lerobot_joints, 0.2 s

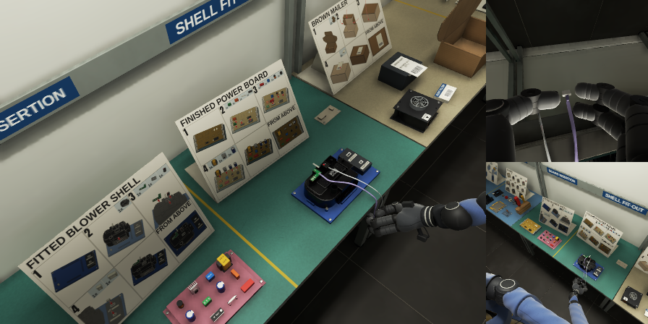R joints 53 108 -114 131 21 -26 8, 433 -635 721, 75 -9 -66, 33 91 25, 18, tips 0 -21 158, 15 19 160, -15 19 160. Torso joints 607. Base. Camera 481 75 1804, 32 -54 -78, -90 -43 -7
{"j1.pos": 53.4, "j2.pos": 108.5, "j3.pos": -114.2, "j4.pos": 131.4, "j5.pos": 20.9, "j6.pos": -26.1, "j7.pos": 7.9, "grip.pos": 12, "thumb_x.pos": 0.0, "thumb_y.pos": -20.7, "thumb_z.pos": 158.2, "index_x.pos": 15.2, "index_y.pos": 19.4, "index_z.pos": 159.6, "middle_x.pos": -15.2, "middle_y.pos": 19.4, "middle_z.pos": 159.9, "t1.pos": 607.4, "forward.pos": 0.0, "left.pos": 0.0, "turn_left.pos": 0.0}

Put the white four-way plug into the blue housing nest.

{"j1.pos": 53.6, "j2.pos": 108.3, "j3.pos": -114.1, "j4.pos": 131.3, "j5.pos": 21.2, "j6.pos": -26.3, "j7.pos": 8.0, "grip.pos": 12, "thumb_x.pos": 0.0, "thumb_y.pos": -20.9, "thumb_z.pos": 158.3, "index_x.pos": 15.2, "index_y.pos": 19.7, "index_z.pos": 159.7, "middle_x.pos": -15.2, "middle_y.pos": 19.9, "middle_z.pos": 159.8, "t1.pos": 607.4, "forward.pos": 0.0, "left.pos": 0.0, "turn_left.pos": 0.0}
